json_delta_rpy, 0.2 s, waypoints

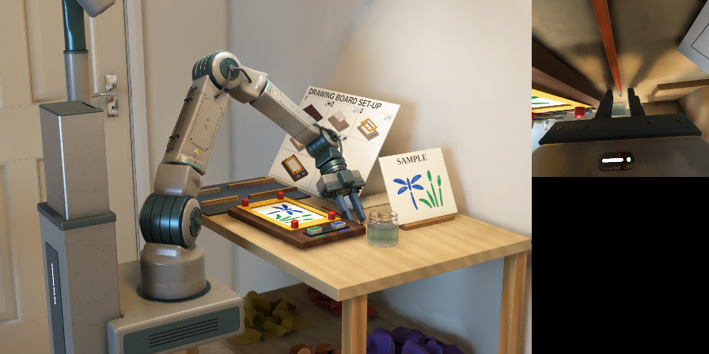R 544 -28 17, -4 -71 -71, 100 -7 1, 26. Base. Camera -645 -1563 631, 50 83 -25, 85 -52 -1

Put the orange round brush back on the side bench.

{"arm": {"position": {"x": -1.3, "y": -0.2, "z": 13.9}, "rotation": {"roll": 0.1, "pitch": 0.0, "yaw": 0.0}}, "base": {"forward": 0.0, "left": 0.1, "turn_left": 0.0}}
